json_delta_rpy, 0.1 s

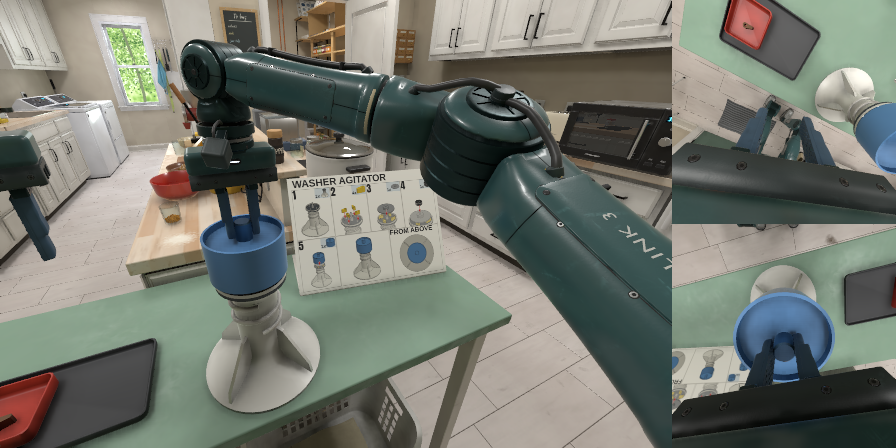R 520 21 297, 0 1 -100, -17 99 1, 25. L 444 248 334, -1 1 -100, 42 -91 -1, 43. Base. Camera 118 -23 503, 86 -22 -47, -25 -97 0

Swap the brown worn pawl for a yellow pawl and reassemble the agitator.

{"right": {"position": {"x": -0.2, "y": 0.2, "z": -3.9}, "grip": 0.00}}
